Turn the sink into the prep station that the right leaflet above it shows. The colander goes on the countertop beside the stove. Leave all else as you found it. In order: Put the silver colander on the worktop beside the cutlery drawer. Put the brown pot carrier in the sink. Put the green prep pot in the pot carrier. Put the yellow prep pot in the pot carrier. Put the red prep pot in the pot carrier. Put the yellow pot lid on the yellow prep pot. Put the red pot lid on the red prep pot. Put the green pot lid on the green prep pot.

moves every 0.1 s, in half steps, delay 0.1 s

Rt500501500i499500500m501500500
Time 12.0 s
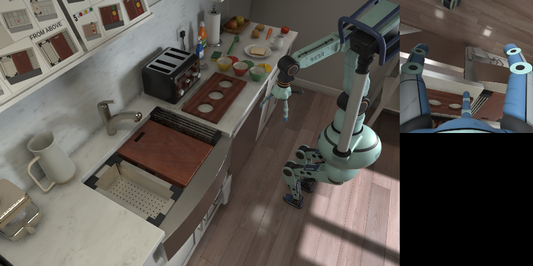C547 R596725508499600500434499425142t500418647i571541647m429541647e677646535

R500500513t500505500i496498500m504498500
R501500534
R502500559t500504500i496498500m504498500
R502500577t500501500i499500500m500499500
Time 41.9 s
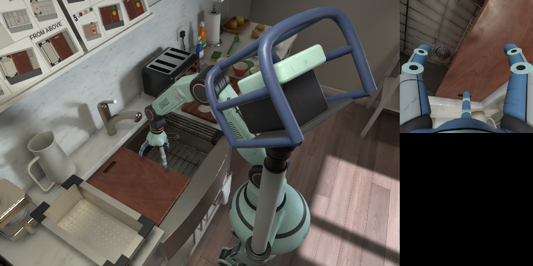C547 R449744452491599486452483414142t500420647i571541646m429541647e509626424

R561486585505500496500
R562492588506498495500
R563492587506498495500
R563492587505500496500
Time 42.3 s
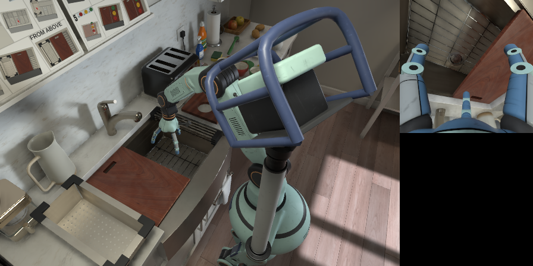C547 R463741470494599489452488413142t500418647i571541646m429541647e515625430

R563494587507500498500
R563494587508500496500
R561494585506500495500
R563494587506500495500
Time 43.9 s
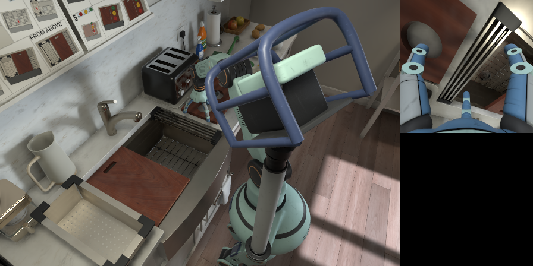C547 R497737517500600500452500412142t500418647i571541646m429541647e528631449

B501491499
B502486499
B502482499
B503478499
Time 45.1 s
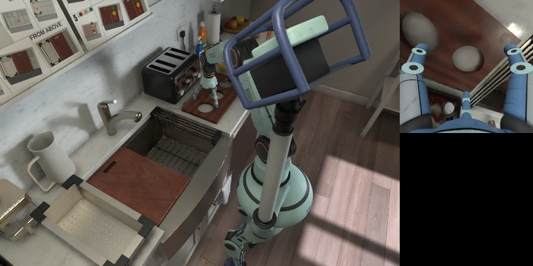C547 R511737550500600500451500413142t500418647i571541646m429541647e541631481

B505463498
B504464498
B504466498
B504467498
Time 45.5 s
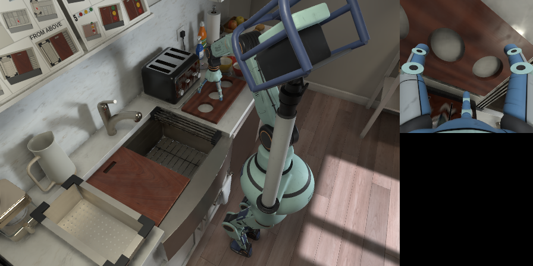C547 R517737564500600500451500413142t500418647i571541646m429541647e548631496

B504470498
B504474499
B503479499
B502482499
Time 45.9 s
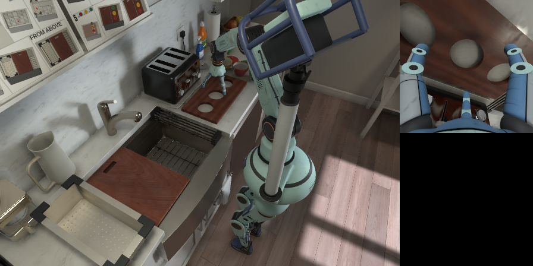C547 R522737576500600500450500413142t500418647i571541646m429541647e552631507

B502486499
B501491500
B501495500
hold
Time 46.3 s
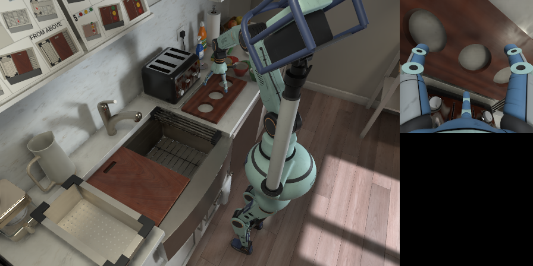C547 R524737580500600500450500413142t500418647i571541646m429541647e554631511

hold
hold
hold
Rt500490495i498499499m501500499
Rt500478487i488493504m511494504
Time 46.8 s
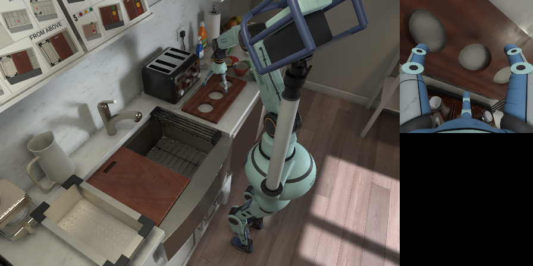C547 R524737580500600500450500413142t500418647i571541646m429541647e554631511

Rt500478486i483490505m517490505
Rt500479484i483490504m517490505
Ri483490503m517490503
Rt500494494i483490502m517490502
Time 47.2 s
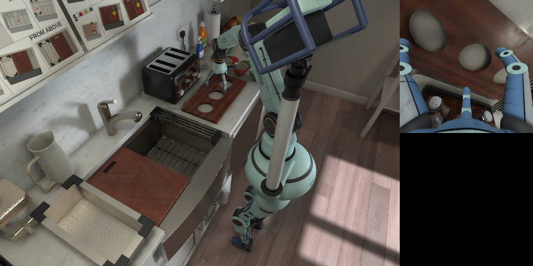C547 R524737580500600500450500413139t500392630i554531651m446532652e554631511

Ri483490500m517490501
Ri483490499m517490499
Ri483490498m517490498
Ri483490497m516490497
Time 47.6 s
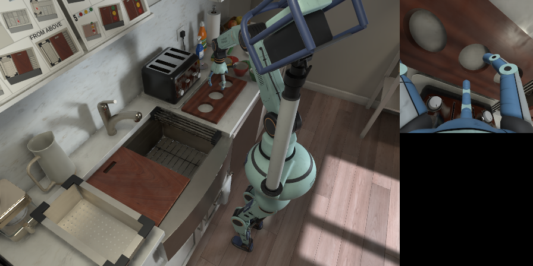C547 R524737580500600500450500413111t500389626i534520651m466520652e554631511

Ri486492496m513492496
Ri490494496m510495496
R500504500m506497497
R502524501
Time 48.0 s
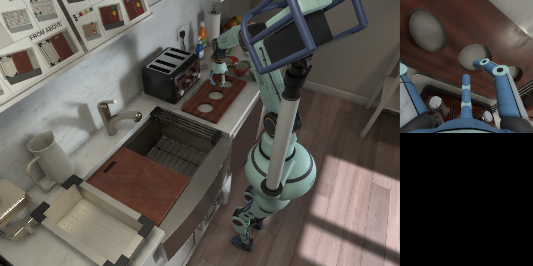C547 R524737580500600500450500413086t500389626i518510647m481511648e554631511

R500546503500498500500
R500558503
R499558502
R500548500
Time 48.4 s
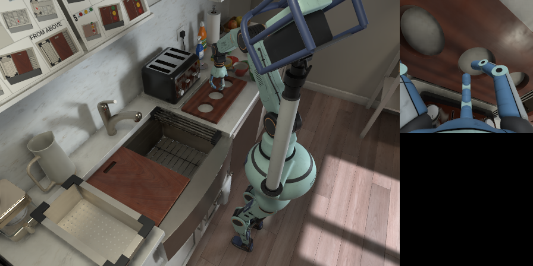C547 R524747580500600500451500413084t500389626i516509647m483510647e552636516

R501540498
R500524500
hold
hold
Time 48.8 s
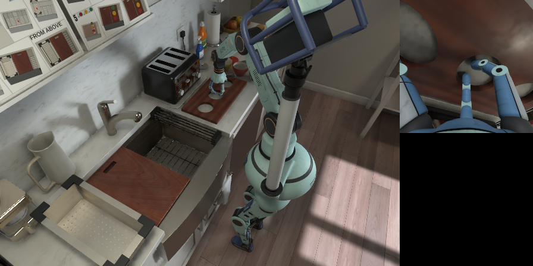C547 R524754580500600500451500413084t500389626i516509647m483510647e551639517

hold
Ri501500501
Ri512507504m489506503
Rt500501500i539522504m462522503
Rt500502500i559535494m440534494
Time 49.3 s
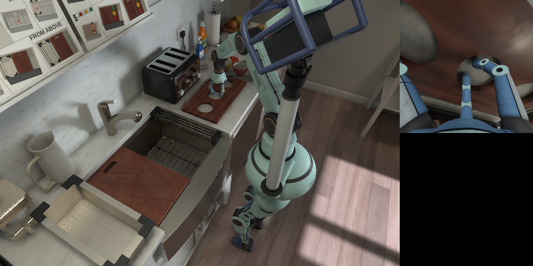C547 R524754580500600500451500413100t500389627i527516650m472516650e551639517

Ri560535485m440535485
Ri552527483m439531478
Ri553525480m440525476
Ri564525469m435522470
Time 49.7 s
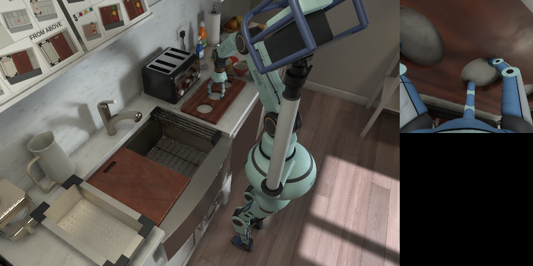C547 R525753581499600500451500413128t500391627i537538652m462539652e552639517

Ri572525459m427524456
Ri579525449m423523449
Ri582522441m420521441
R497504493i582517440m419516439
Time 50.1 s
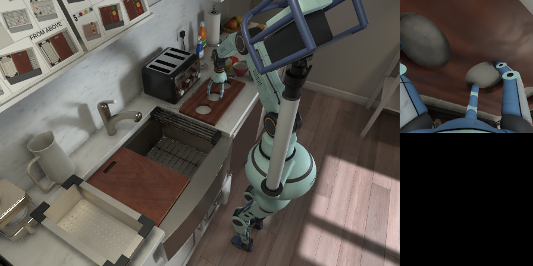C547 R524754581499600500451499413140t500391627i537550651m460549651e551639518

R496484495i582515442m420514442
R498462496i583514440m419513442
R498442499i583513442
R501444498i584512440m417511439
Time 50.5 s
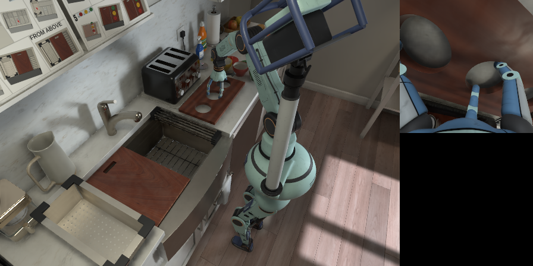C547 R524748580500600501451501413141t500391627i538550651m461551650e552636515

R500464500i584511441m417509441
R502484501i585510439m416509438
R500494500i585509441m416507441
Ri586509439m415507438
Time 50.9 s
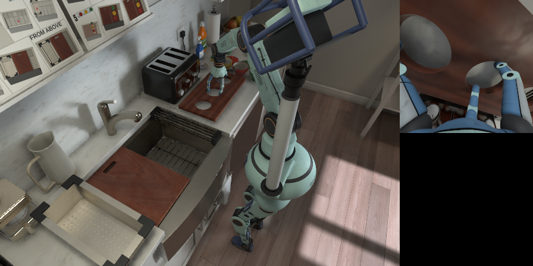C547 R524744580500600501451501413141t500391627i538550651m461551650e553634513

Ri585508441m415506441
Ri586509439m415507438
Ri585508441m415506441
Ri586509439m415507438
Ri585508441m415506441
Ri586509439m415507438
Ri585508441m415506441
Ri586509439m415507438
Ri585508441m415506441
Ri586509439m415507438
Ri585508441m415506441
Ri586509439m415507438
Ri585508441m415506441
Ri586509439m415507438
Ri585508441m415506441
Ri586509439m415507438
Ri585508441m415506441
Ri586509439m415507438
Ri585508441m415506441
Ri586509439m415507438
Ri585508441m415506441
Ri586509439m415507438
Ri585508441m415506441
Ri586509439m415507438
Ri585508441m415506441
Ri586509439m415507438
R496494485i585508441m415506441
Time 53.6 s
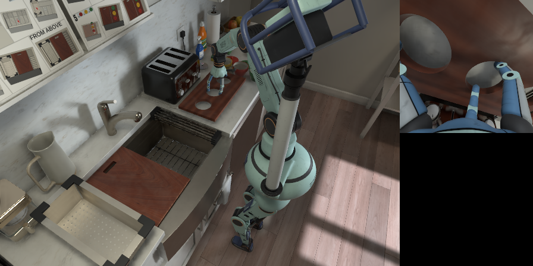C547 R524744580500600501451501413141t500391627i538550651m461551650e553634513

R486494461i586509439m415507438
R473492434497502500500i585508441m415506441
R465492414497504500500i586509439m415507438
R462494402497508500500i585508441m415506441
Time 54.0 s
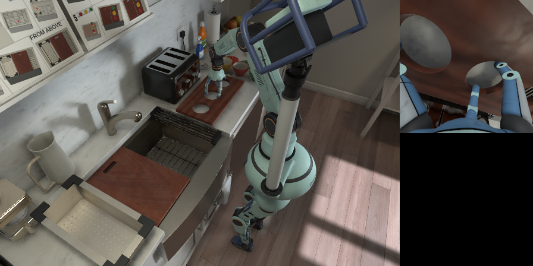C547 R519744568501600502449502414141t500391627i538550651m461551650e550629506

R461494399497514500500i586509439m415507438
R461492396496520502500i585508441m415506441
R461492396496526502500i586509439m415507438
R464494401494532501500i585508441m415506441
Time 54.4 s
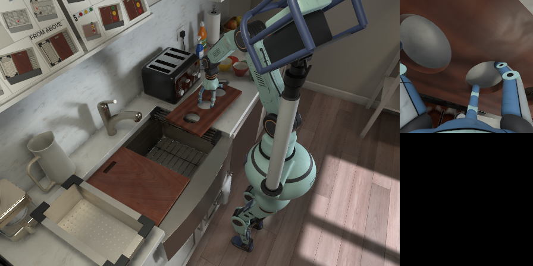C547 R510744546501600502437502422141t500391627i538550651m461551650e547622494

R469494409494536501500i586509439m415507438
R472494419496536502500i585508441m415506441
R474494423496536502500i586509439m415507438
R475494428496536502500i585508441m415506441
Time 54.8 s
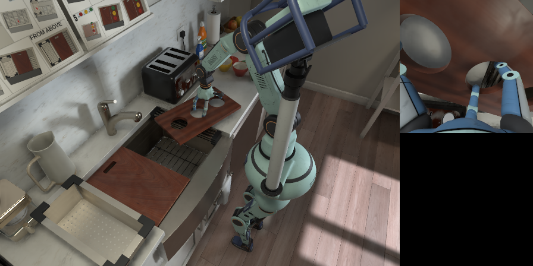C547 R503744527501600502418502442141t500391627i538550651m461551650e546618485

R471494430496536502500i586509439m415507438
R468494434496536502500i585508441m415506441
R468494434497536500500i586509439m415507438
R466494434497536500500i585508441m415506441
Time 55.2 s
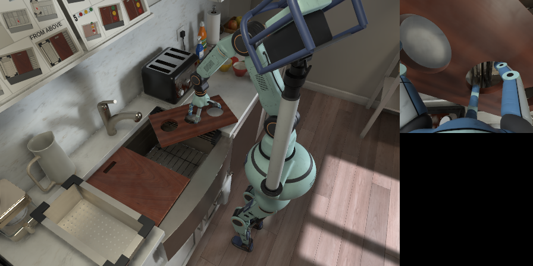C547 R497744513502600501406502467141t500391627i538550651m461551650e543617479

R463494437498536503500i586509439m415507438
R461496441498536503500i585508441m415506441
R460496442498536503500i586509439m415507438
R457496443498536503500i585508441m415506441
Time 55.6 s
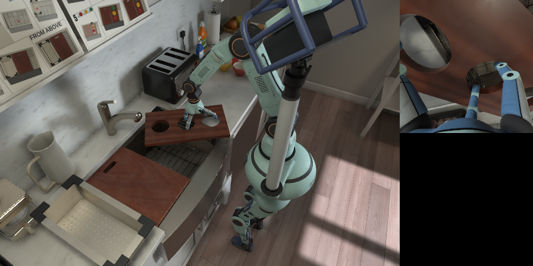C547 R488744500503600501400503495141t500391627i538550651m461551650e539618474

R454494443498536503500i586509439m415507438
R453494445498536503500i585508441m415506441
R452496447498536503500i586509439m415507438
R452496447500536503500i585508441m415506441
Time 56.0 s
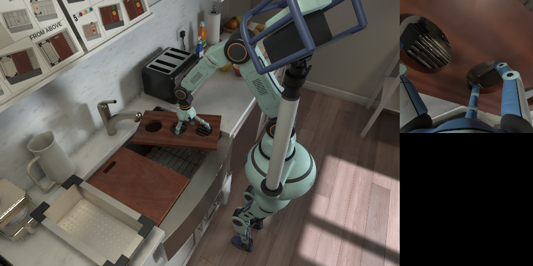C547 R478745488503600499403503522141t500391627i538550651m461551650e533620469

R452496447500536503500i586509439m415507438
R455510449499534504500i585508441m415506441
R460530457498530503500i586509439m415507438
R472542470499518502500i585508441m415506441
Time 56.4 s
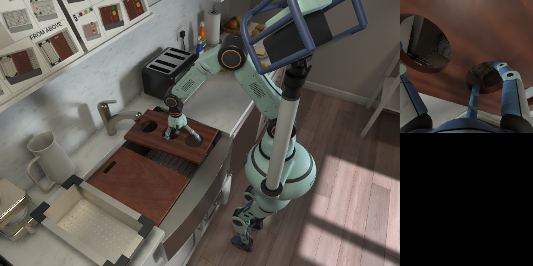C547 R468748477504600498412504547141t500391627i538550651m461551650e526625466

R486542488500506503500i586509439m415507438
R498528499i585508441m415506441
Ri586509439m415507438
Ri585508441m415506441
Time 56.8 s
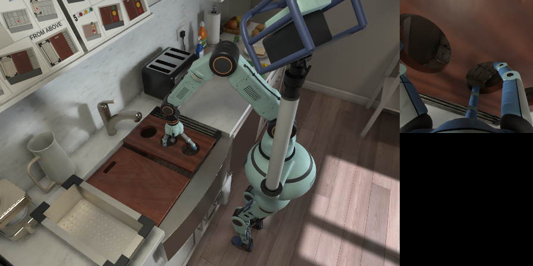C547 R466756475504600498413505549141t500391627i538550651m461551650e521629466

R501492498i586509439m415507438
Ri585508441m415506441
R500494500i586509439m415507438
Ri585508441m415506441
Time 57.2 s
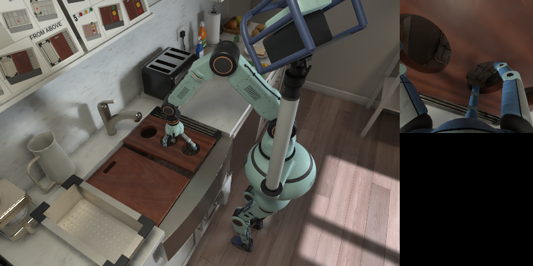C547 R466756475504600498413504549141t500391627i538550651m461551650e521629466

R500496500i586509439m415507438
R500506500i585508441m415506441
R502516501i586509439m415507438
R502520501502502501500i585508441m415506441
R500518500i586509439m415507438
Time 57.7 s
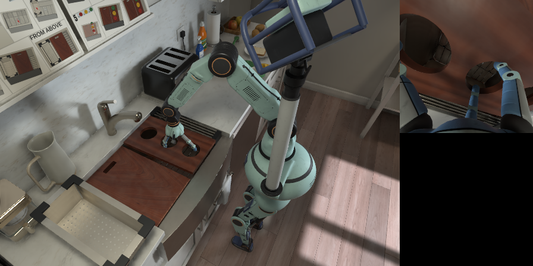C547 R467760475504600498413505550141t500391627i538550651m461551650e519631466

R497510500500500503500i585508441m415506441
R496504502i586509439m415507438
R492498504i585508441m415506441
R488498506i586509439m415507438
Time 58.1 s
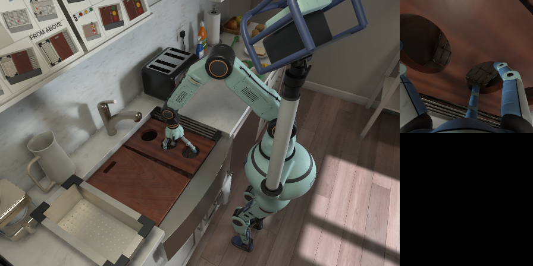C547 R465762476504600497413505550141t500391627i538550651m461551650e517633467

R491498506502500504500i585508441m415506441
R495502504504500505500i586509439m415507438
R496506502i585508441m415506441
R496510499504500508500i586509439m415508437
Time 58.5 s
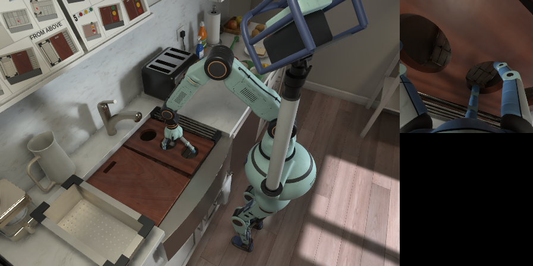C547 R465764476503600498413504550141t500391627i538550651m461551650e516635467

R492508497i585508441m415506441
R492502494504500505500i586509439m415508437
R490498490i586508441m416506441
R489496488i586509439m415508437
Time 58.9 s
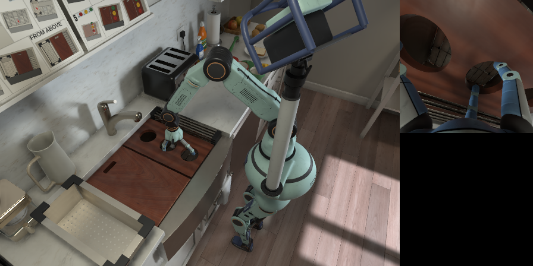C547 R464766475502600499413502550141t500391627i537550651m460551651e515635466

R490498490i586508441m416506441
R489500495i586509439m415508437
R486502502i586508441m416506441
R480502508i587509439m416508437
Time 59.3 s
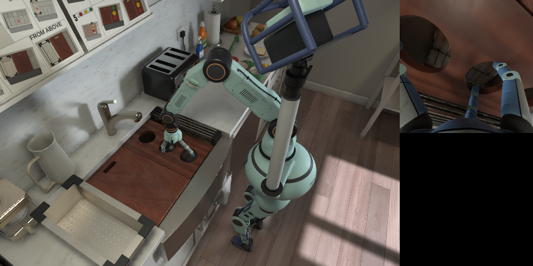C547 R463766474501600498413501550140t500391627i537549651m460550651e515636466

R475504514i586509441m417507440
R474504516i587512438m417511436
R478506514m418512440
Ri587519438m416518435
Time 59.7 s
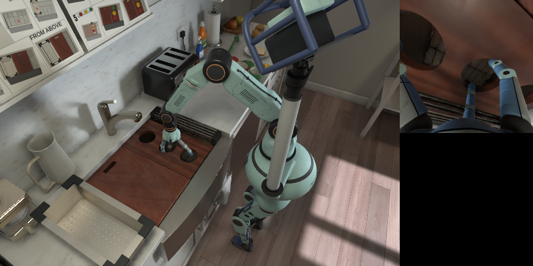C547 R460766475500600499413500550128t500391627i537537654m460537654e514637466

Ri586521439
Ri585522440
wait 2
Ri585521441m419520444
Rt500497499i548502487m459501489
Ri504489499m496490499
hold
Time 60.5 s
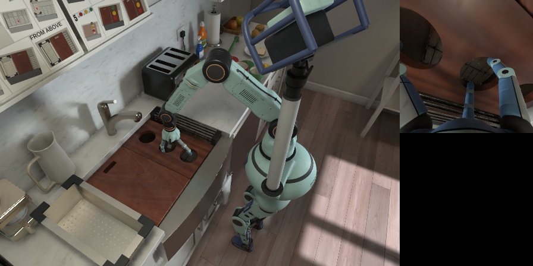C547 R459765476499600500413499550125t500390627i537532656m460533656e514637467

Ri505496498m495497498
Ri507501499
Ri508501500m494500500
Ri508499499m494498499
